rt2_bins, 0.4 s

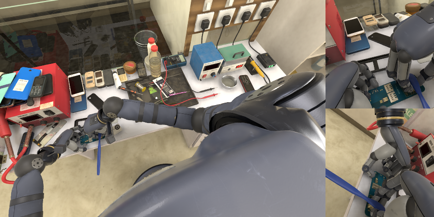R 432 67 18, 2 5 -100, 45 89 6, 7, tips 15 36 124, 24 58 125, 6 58 125, -10 43 56, -22 42 51. L 453 128 -2, -14 -45 -88, -95 31 0, 22, tips 17 -21 107, 17 -71 108, 6 -45 63, -10 -43 56, -22 -42 51. Base. Head -35 62. Camera 101 -37 662, 38 -27 -89, -58 -82 0

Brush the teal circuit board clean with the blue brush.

0 133 127 127 128 128 128 255 128 128 128 128 128 128 128 128 128 128 128 128 128 128 128 128 128 128 128 128 128 237 128 128 128 128 128 128 128 128 128 128 128 128 128 128 128 128 128 128 128 128
